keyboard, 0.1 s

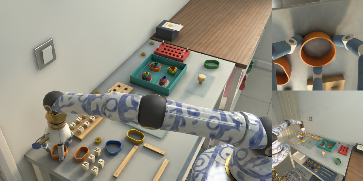R -275 846 667, -12 99 3, -40 -7 91, 57, tips 0 -36 146, 31 18 146, -32 18 146. Base. Camera 864, 1 64 77, 100 -2 0

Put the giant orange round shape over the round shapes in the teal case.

> r6 x16
